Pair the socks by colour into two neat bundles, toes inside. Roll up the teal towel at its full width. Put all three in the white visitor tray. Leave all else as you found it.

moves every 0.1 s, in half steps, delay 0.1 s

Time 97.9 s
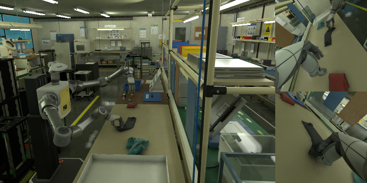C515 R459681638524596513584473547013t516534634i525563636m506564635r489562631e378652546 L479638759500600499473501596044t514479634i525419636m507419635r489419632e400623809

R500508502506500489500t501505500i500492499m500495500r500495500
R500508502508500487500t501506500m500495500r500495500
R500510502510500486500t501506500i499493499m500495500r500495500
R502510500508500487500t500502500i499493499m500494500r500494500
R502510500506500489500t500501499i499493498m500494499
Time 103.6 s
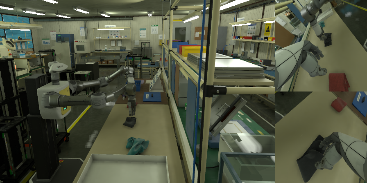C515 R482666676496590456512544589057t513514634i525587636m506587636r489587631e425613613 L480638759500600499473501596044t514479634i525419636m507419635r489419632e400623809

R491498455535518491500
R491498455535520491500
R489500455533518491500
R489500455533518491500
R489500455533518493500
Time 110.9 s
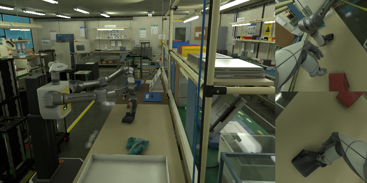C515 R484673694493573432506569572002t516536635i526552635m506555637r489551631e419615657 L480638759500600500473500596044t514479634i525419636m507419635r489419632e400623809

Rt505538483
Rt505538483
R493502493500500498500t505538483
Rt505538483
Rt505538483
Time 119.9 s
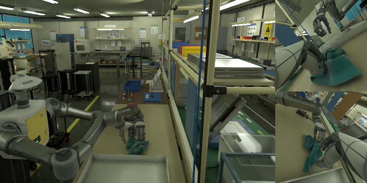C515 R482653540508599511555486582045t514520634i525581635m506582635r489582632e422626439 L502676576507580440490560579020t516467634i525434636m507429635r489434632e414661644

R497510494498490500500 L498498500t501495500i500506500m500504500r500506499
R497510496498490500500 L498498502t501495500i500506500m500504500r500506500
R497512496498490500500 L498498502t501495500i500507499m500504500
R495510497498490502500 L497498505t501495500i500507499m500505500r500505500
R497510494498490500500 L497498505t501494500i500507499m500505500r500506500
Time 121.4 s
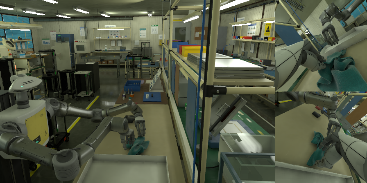C515 R481663537503600507530492595045t514520634i525581635m506582635r489582632e422628440 L503663576512580441483560578001t516462636i525446636m507443636r489449632e413658648

R495510495498490502500 L499416490500484498500t505460481
L499446492500490500500t505461482
Lt505461481
L498496498t505461481
Lt505461481
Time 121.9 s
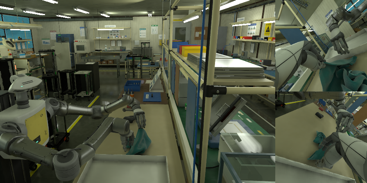C515 R481665537501600506525494597045t514520634i525581635m506582635r489582632e423629441 L503650575518580443476560577000t517460636i525447635m508444636r489449632e413652652

Lt505461481
R498498498 Lt505461481
Lt505461481
Lt505461481
Lt505461481
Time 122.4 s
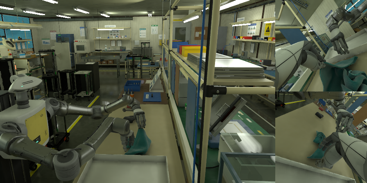C515 R481665537501600506525494597045t514520634i525581635m506582635r489582632e423629441 L503650575518580443476560576000t517460635i525447635m508444636r489449632e413652652

Lt505461481
Lt505461481
Lt505461481
Lt505461481
Lt505461481
Lt505461481
Lt505461481
Lt505461481
R498508500t501503500i500498500m500498500r500497500 Lt505461481
R497532505t501505500i500496500m500495500r500494500 Lt505461481
R497554508t501505500i500496500 Lt505461481
R497562510t501505500i500496500m500495500r500494500e500530512 Lt505461481
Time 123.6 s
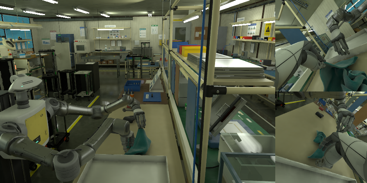C515 R481668537502600506525494597041t514522634i525579635m506580635r489579632e423630441 L503650575518580443476560576000t517460635i525447635m508444636r489449632e413652652

R497558510t501504500i500496500m500495500r500494500 Lt505461481
R495550509t501504500i500496500r500494500 Lt505461481
R497536507t501504500i500496500m500495500r500494500 Lt505461481
R499516504502500498500t501504500i500496500m500495500r500494500 Lt505461481
R499508504t501504500i500496500r500494500 Lt505461481
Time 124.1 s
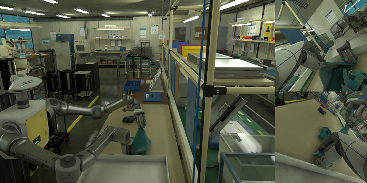C515 R481681540501600506525493597028t515529634i525573635m506572635r489570632e422637443 L503650575517580443476560576000t517460635i525447635m508444636r489449632e413652652

R498508502502500500500t501504500i500496500m500497501r500494500 Lt505461481
R498506502t501504500i500496500m500497501r500494500 Lt505461481
R498506502502500502500t501504500i500496500m500497501r500494500 Lt505461481
R498506502502500500500t501505500i500496500m500497501r500494500 Lt505461481
R498506502504500499500t501504500i500496500m500497501r500494500 Lt505461481
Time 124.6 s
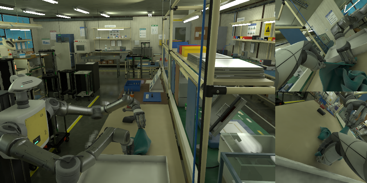C515 R481681542503600509525490596014t516535634i524566635m506565634r489560632e422639444 L503650575517580443476560576000t517460635i525447635m508444636r489449632e413652652

R498506502504500499500t501505500i500496500m500497501r500494500 Lt505461481
R498506502504500501500t501505500i500496500m500497501r500494499 Lt505461481
R498506500506500499500t501505500i500496500m500497501 Lt505461481
R498506500506500499500t501506500i500496501m501497501 Lt505461481
R498508500504500499500t501508499i500495500m501496500 Lt505461481
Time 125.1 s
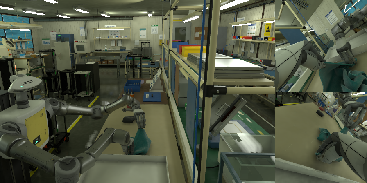C515 R482681543504599513525486596006t516538635i525561635m506560635r489553631e421640443 L503650575518580443476560576000t517460635i525447635m508444636r489449632e413652652

R498508502t501503499i500494500m500495500 Lt505461481
R498500502i500492499m500495500r500499500 Lt505461481
R498484500498500502500i500491498m499500500 Lt505461481
R498464500494500503500t502518495i498492496m500497498 Lt505461481
R498442500490500503500t504531489i496488494m499494496 Lt505461481
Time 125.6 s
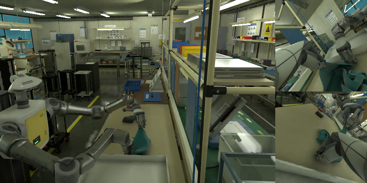C515 R482679543504599514525486596004t516536636i526555636m506558636r489551631e422639444 L503650575517580443476560576000t517460635i525447635m508444636r489449632e413652652

R496440501490500501500t506541481i494482490m500489494 Lt505461481
R496462501494500501500t505539482i495479490 Lt505461481
R498486498t505538482 Lt505461481
Rt505537482i493481491 Lt505461481
Rt505537482i494480490 Lt505461481
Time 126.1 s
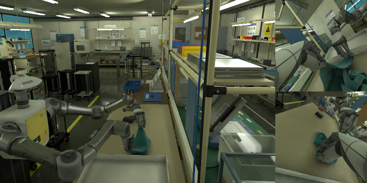C515 R482670544502600508525491596001t517541635i527557636m508559636r489551631e424633445 L503650575518580443476560576000t517460635i525447635m508444636r489449632e413652652

Rt505537482 Lt505461481
Rt505537482 Lt505461481
Rt505537482 Lt505461481
R500492500502502500500t505537482 L498494500500498500500t505461481
R508466503507514495500t505537482 L498480512502490500500t505461481
R519438505515524490500t505537482 L495464525502482500500t505461481
R521424505518530487500t505536482 L494454531502478502500t505461481
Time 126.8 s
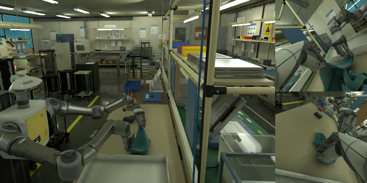C515 R483668544504599510529489595001t517542635i526558636m508559636r489551631e424632445 L503649576519580444474560576000t517460635i525447635m508444636r489449632e412652653

R523424505518530487500t505536482 L494454531502476502500t505461481e483468535
R523426507518530487500t505536482 L496456531504476501500t505461481
R523426509518530487500t505536482 L497456533504476501500t505461481
R523426509520530487500t505536482 L496456531504478501500t505461481m498511494
R523426509520530487500t505536482 L496456531502478502500t505461481
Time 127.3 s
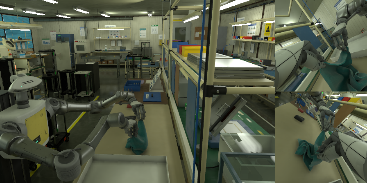C515 R490648547519596523550471581000t517542635i526558636m508559636r489551631e423631442 L503637585529582451458557571000t517460635i525447635m508444636r489449632e407644663

R523426507518530487500t505536482m497488494 L496454531502478502500t505461481
R523426507518530487500t505536482 L498454529502478502500t505461481
R525422506516528488500t505536482e510496525 L503448524502480502500t505461482
R531422502514522488500t505536482 L511444519502484500500t505461482
R536420497512518488500t505535482 L522438511500486498500t505461482
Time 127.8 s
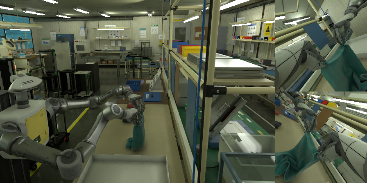C515 R498629549536588530565453560000t517543635i526558636m506558636r489551631e425632447 L504626593536584459444555562000t517460635i525447635m507444635r489449632e403636668

R539422492513512490500t504535482 L529430504497490496500t505462482
R545418488511508490500t504535483 L538422497495494495500t505462482
R548414485509504491500t504535483 L545416491495498493500t505462482
R550412483506502489500t504535483i494478490 L549414487495498491500t505462482
R550412483506502489500t504535483 L551412487495498491500t505462482
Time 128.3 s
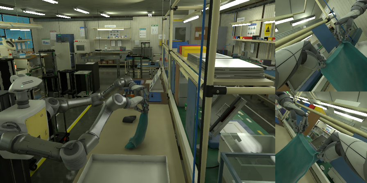C515 R510608548546582535566442548000t517543635i526559636m506557635r489551631e427623452 L513608595541582459441558556000t517460635i525447635m507444635r489449632e411627663

R550412483507502491500t504535483 L551414487493500491500t505462482
R550414483507500491500t504535483 L551416487493500491500t505462482
R554424482507500491500t504535483 L555426488493498491500t505462481
R558440482505500491500t504535483 L559438488495498493500t505462481
R564460483505502491500t504535483 L565458489495498493500t505462481
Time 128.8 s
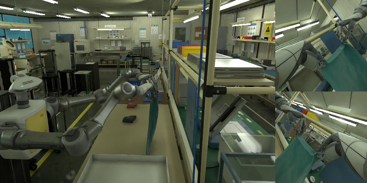C515 R524586544552576539561435545000t517543635i528559636m506558636r489551631e429610459 L527586592546576454445565552000t517460635i525447635m507444635r489449632e423616649

R570476484505502491500t504534483 L571474488495498493500t505462482
R575490485505500493500t504534483 L575490489495498493500t505462482
R567496486503500493500t504534483 L569498490497498492500t505462482
R539498490t504534483 L541500492t505462481
R511498494501502496500t504534483 Lt505462481
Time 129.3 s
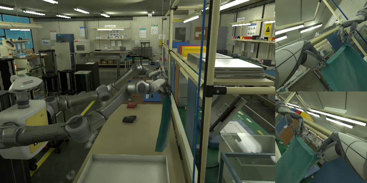C515 R543581540556572542558430543000t517544635i528559636m506558635r489551631e430600472 L546581589550571451449570549000t517460635i525447635m507444635r489449632e432603629

Rt504534483 Lt505462481
Rt504534483 Lt505462482
Rt504534483 Lt505462482
Rt504534483 Lt505462482
R493500497t504534483 L495500497t505462481
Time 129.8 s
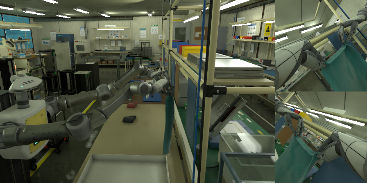C515 R545580540557570542557429542000t517544635i528559636m506558635r489551631e430600473 L548580589551571451449571549000t517460635i525447635m507444635r489449632e433602627

R492500497t504534483 L493500497t505462481
Rt504534483 Lt505462481
Rt504534483 Lt505462482
R493498497t504534483 Lt505462482
Rt504534483 Lt505462482
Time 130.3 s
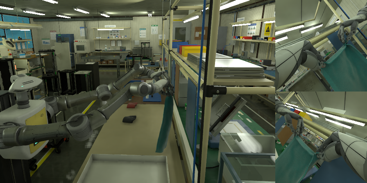C515 R545581540557570542557429542000t517544635i528559636m506558635r489551631e430600473 L548581589551571451449571549000t517460635i525447635m507444635r489449632e433602627

Rt504534483 Lt505462481
Rt504534483 Lt505462481
Rt504534483 Lt505462481
Rt504534483 Lt505462482
Rt504534483 Lt505462482
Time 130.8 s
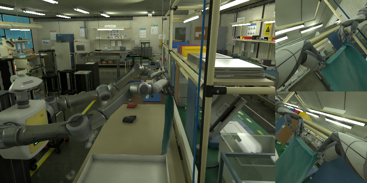C515 R545581540557570542557429542000t517544635i528559636m506558635r489551631e430600473 L548581589551571451449571549000t517460635i525447635m507444635r489449632e433602627

Rt504534483 Lt505462482
Rt504534483 Lt505462481
Rt504534483 Lt505462481
Rt504534483 Lt505462481
Rt504534483 Lt505462482
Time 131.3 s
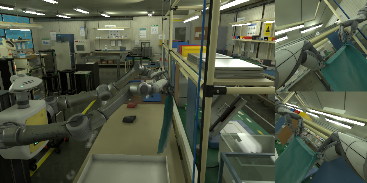C515 R545581540557570542557429542000t517544635i528559636m506558635r489551631e430600473 L548581589551571451449571549000t517460635i525447635m507444635r489449632e433602627

Rt504534483 Lt505462482
Rt504534483 Lt505462482
Rt504534483 Lt505462481
Rt504534483 Lt505462481
Rt504534483 Lt505462481
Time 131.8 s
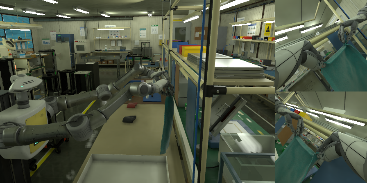C515 R545581540557570542557429542000t517544635i528559636m506558635r489551631e430600473 L548581589551571451449571549000t517460635i525447635m507444635r489449632e433602627

Rt504534483 Lt505462482
Rt504534483 Lt505462482
Rt504534483 Lt505462482
Rt504534483 Lt505462481
Rt504534483 Lt505462481
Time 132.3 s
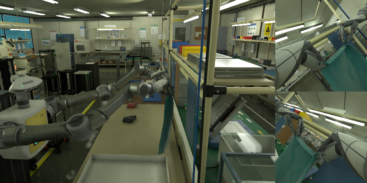C515 R545581540557570542557429542000t517544635i528559636m506558635r489551631e430600473 L548581589551571451449571549000t517459635i525447635m507444635r489449632e433602627

Rt504534483 Lt505462481
Rt504534483 Lt505462482
Rt504534483 Lt505462482
Rt504534483 Lt505462482
Rt504534483 Lt505462481
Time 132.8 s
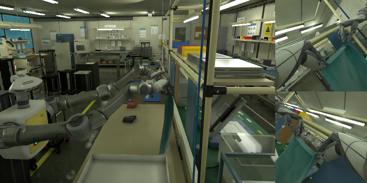C515 R545581540557570542557429542000t517544635i528559636m506558635r489551631e430600473 L548581589551571451449571549000t517459635i525447635m507444635r489449632e433602627

Rt504534483 Lt505462481
Rt504534483 Lt505462481
Rt504534483 Lt505462482
Rt504534483 Lt505462482
Rt504534483 Lt505462482
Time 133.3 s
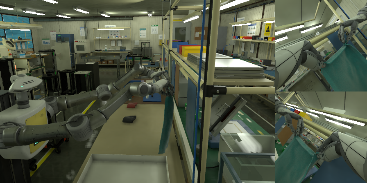C515 R545581540557570542557429542000t517544635i528559636m506558635r489551631e430600473 L548581589551571451449571549000t517460635i525447635m507444635r489449632e433602627

Rt504534483 Lt505462481
Rt504534483 Lt505462481
R490504497t504534483e501498496 L490504497t505462481
R476524499498500502500t504534483e501522476 L476524499502500502500t505462482
R456540500497500505500t504534483e499542454 L456538500503500506500t505462482
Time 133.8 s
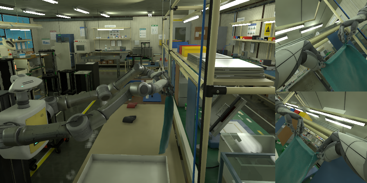C515 R544581540557570542557429542000t517544635i528559636m506558635r489551631e430600472 L548581589551571451449571549000t517460635i525447635m507444635r489449632e433603628

R432538502495500507500t504534483e498548444 L432536504505500507500t505462482e470558573
R412530505493500509500t504534483 L411530503507500507500t505462481e461550582
R402524504494498511500t504534483 L401524502507502509500t505462481e457536579
R404528504494498511500t504534483 L403528502508502511500t505462482
R409538503492498511500t504534483 L409536501510502511500t505462482
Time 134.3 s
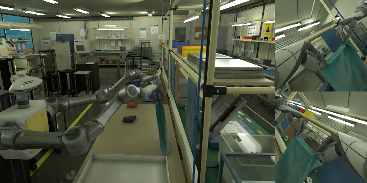C515 R527590541553576538561434544000t517544635i528559636m506557635r489551631e429611457 L531590590548576456445565552000t517460635i525447635m507444635r489449632e424617648

R416550504490498514500t504534483 L415548502510502511500t505462482
R418562506490498516500t504534483 L417560502510502513500t505462481
R422568503490500516500t504534483 L420568503510500515500t505462481
R424574503488500516500t504534483 L423574501512500514500t505462482
R424578503488500516500t504534483 L423576501512502514500t505462482
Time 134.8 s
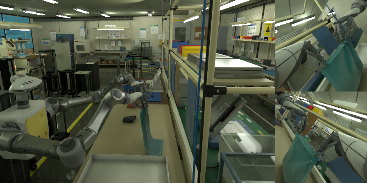C515 R504606543543584532568446549000t517544635i528558636m506557635r489551631e425621446 L507606591539584463439554558000t517460635i525447635m507444635r489449632e408625666

R426578505490498514500t504535483e491526481 L425576501512502514500t505462481
R426576505490498516500t504535483 L426576503512500514500t505462481
R426576503488500516500t504535483 L426574503512500514500t505462481
R428574502488500516500t504535483 L428574502512502514500t505462482
R430572504488500516500t504535482 L430572502512502514500t505462482
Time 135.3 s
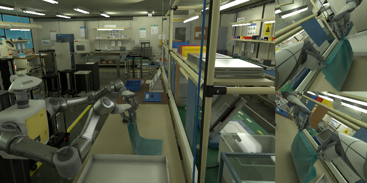C515 R486625544534591525573458553000t517544635i528558636m506557635r489551631e423627442 L489625592530591472434542563000t517460635i525447635m507444635r489449632e398628674

R432570504488500516500t504534482 L432570502512500514500t505462482
R434568503488498516500t504534483 L433568499514500514500t505462482
R436566505490498516500t504534483 L435566499514500514500t505462482
R438566505490500514500t504534483 L437564501512500514500t505462482
R438564505488500514500t504534483 L439564501512500514500t505462482
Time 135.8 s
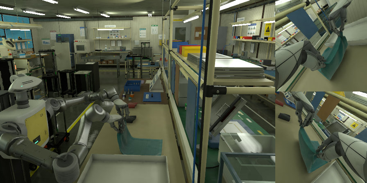C515 R469643545521596516578473557000t518545635i528559636m506550632r489551631e422634441 L472643593520596482430526566000t517460635i525447635m507444635r489449632e387629680

R438564503488500516500t504534483 L437564501512502514500t505462482
R440562503488500516500t504534483 L439562499512502514500t505462482
R440564503488500516500t504534483e499520510 L439564499512500514500t505462482
R440564505490500516500t504534483e500518512 L439564501514500512500t505462482
R440564505490500514500t504534483e498524512 L439562501514500512500t505462482
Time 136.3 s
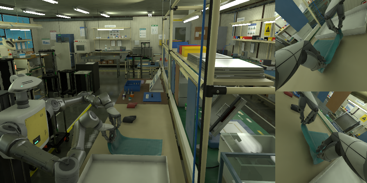C515 R452661546509599506580489559000t518545635i528559636m506550632r489551631e421641443 L456661594508599492428511569000t517460635i525447635m507444635r489449632e380630684

R446556504490498512500t504534483e498524512 L445554500512500512500t505462482
R468532501493498509500t504534483e499514508 L467530499t505462482
Rt504534483 L488510500t505462482
Rt504534483 Lt505462482
Rt504534483 Lt505462482
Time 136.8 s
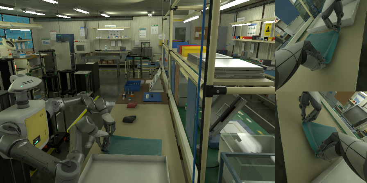C515 R442672547500600500580500559000t518545635i528559636m506550632r489551631e421645446 L445672595500600500428500569000t517460635i525447635m507444635r489449632e377632685

Rt504534483 Lt505462482
Rt504534483 L498498498t505462482
R500496500t504534483 L500496498t505462482
Rt504534483 L500496500t505462482
Rt504534483 Lt505462482
Rt504534483 Lt505462482
R498496498t504534483 Lt505462482
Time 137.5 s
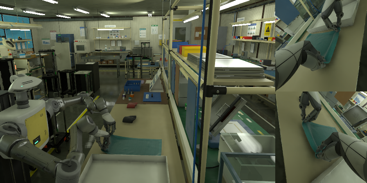C515 R442672547500600500580500559000t518545635i528559636m506550632r489551631e421645446 L446672595500600500428500569000t517460635i525447635m507444635r489449632e377632685

Rt504534483 Lt505462482
R498498498t504534483 Lt505462482
Rt504534483 Lt505462482
R508490499501508506500t504534483 L510490499501496508500t505462482
R524476499500518514500t504534483 L530476498504490516500t505462482
R536470499499524522500t504534483 L544468496505486523500t505462482
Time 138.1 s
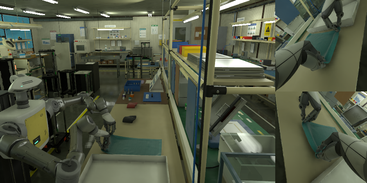C515 R443671547498600500582501558000t518545635i528559636m506550632r489551631e421644446 L446671595498600500427499568000t517460635i525447635m507444635r489449632e378632685

R538470499500524526500t504534483 L546468497506484525500t505462482
R538474499500524526500t504534483 L544474498506484525500t505462482
R536480499498522527500t504534483 L540482498508486525500t505462482
R536492497496518529500t504534483 L538490499508486527500t505462482
R536500497496516531500t504534483 L538500497510486529500t505462482
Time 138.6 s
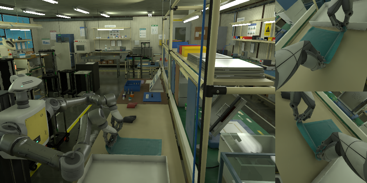C515 R452665547476597502589521540000t518545635i529559636m506550632r489551631e425637452 L457665595476597503421478558000t517460635i525447635m507444635r489449632e395630676

R536506497496516531500t504534483 L538506497510484531500t505462482
R538508497496516529500t504534483 L536508497510484529500t505462482
R536512499496514531500t504534483 L536510499510486529500t505462482
R536516497496514531500t504534483 L536516499512486529500t505462482
R534524497496514531500t504534483 L536524497512488531500t505462482
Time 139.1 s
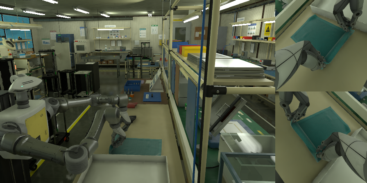C515 R462667547447585505582550526000t518545635i529559636m506550632r489551631e428634462 L467667595447585506425450543000t517460635i525447635m507444635r489449632e413629661

R534532495494514531500t504534483 L534530495514488530500t505462482
R534538495494512531500t504534483 L532538495514490530500t505462482e547502437
R533542493494510531500t504534483 L532542495514490530500t505462482e547494433
R521532495495508523500t504534482 L522532497511492521500t505462482e539490446
R508516497t504534482 L510514497t505462482
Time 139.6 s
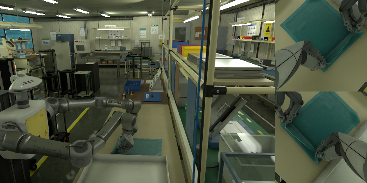C515 R470676546425566509566574515000t518545635i529559636m506550632r489551631e429634474 L475676594425565508439426529000t517460635i525447635m507444635r489449632e424629646

R497500496498500500500t504534482 L498500498502500500500t505462482
Rt504534483m500496499 Lt505462482
R498498498t504534483 Lt505462482
Rt504534482i491477490 Lt505462482
Rt504534483m500496498 Lt505462482
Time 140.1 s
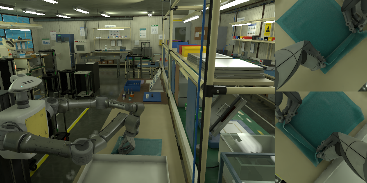C515 R470676546424564508565575514000t518546635i529559636m506550633r489551631e430634475 L476677594424564509440425528000t517460635i525447635m507444635r489449632e425628645

Rt504534482 Lt505462482
Rt504534483i491476490 Lt505462482
Rt504534483 Lt505462482
Rt504534483 Lt505462482
Rt504535482i491475489m500495497 Lt505462482
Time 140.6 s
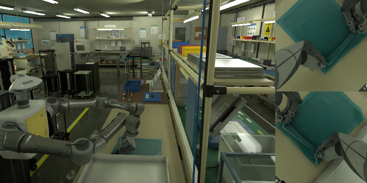C515 R471677546424564508565575514000t518545635i528559637m506550633r489551631e430634475 L476677594424564509440425528000t517460635i525447635m507444635r489449632e425628645

Rt504535483i492476490m500496498 Lt505462482i494519491m499510495
R498496498500500498500t502522490i494487495m500504500r500507501 L498496498500500498500t503474489i497510496m499502498r500493501
R500494498499500496500t498497498i497505499m500514502r500518501 L500494498499500496500t499499497i500490500m500488500r500483501
R499492496499500494500t497482500i500518499m501528505r500521500 L500492500499500496500t497516499i501478501m500478501r500471502
R501490496499502494500t496478500i499520498m500524503r500521500 L504490497501500494500t497520499i500480499m500482500r500482499
R514484496498502488500t496476500i498518497m500519501r500513499 L516484496502498486500t497520500i498479499m500485500r500492498
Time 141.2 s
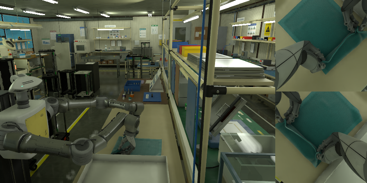C515 R471676546426567508567573513016t516537634i526569637m506568636r489569632e430634474 L476676594425566508438427528018t516466634i526433636m506429636r489427633e424628646

R526476496495504479500t498489499i498512497m500513498 L523476495503496477500t499508500i498491499m500494500r500496498
R520468497492506471500t499497500i498507498m500510499 L518466497502494471500i499496500m500498500
R504460497491508467500t500501500m500507499r500501500 L504462499501492465500t500499500
R490460497491506465500i499500500m500503500 L490460499501492464500
R482462499493506465500i500497500m501500500 L484460500501492464500
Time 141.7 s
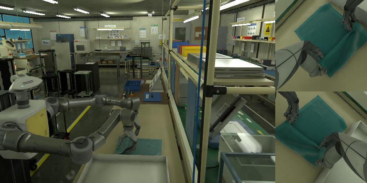C515 R475668546446584506584554505048t514522634i524587634m506586634r489579631e430629469 L481669594445584506419446523041t514478634i525420635m506421635r489420631e420624653

R478468501493506467500i500495501m501498500 L478468499499494466500
R474478504495506466500i500495501m501497500 L474478500499494466500
R470488504495506466500i500495501m500496501e497498478 L469486498497494464500
R464494505495506464500i500496501m500496501 L463494497497494464500
R460498504495506464500i500496500 L459500498497494466500
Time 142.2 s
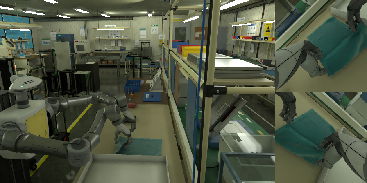C515 R471664547472596504596528498043t514522634i524581635m507582635r489580631e429628464 L476664594472596503406472519041t514478634i525421635m506421635r489420631e411624664

R458502504495506466500i500497500m500497500 L459502498497494466500
R460506506495506466500 L461504497497494466500
R460506506495506466500i501499501 L459506498497494464500
R459504508497506466500e503490508 L459506498497494464500e454522529
R460508506497506466500i501501500e506470511 L459510498495494466500
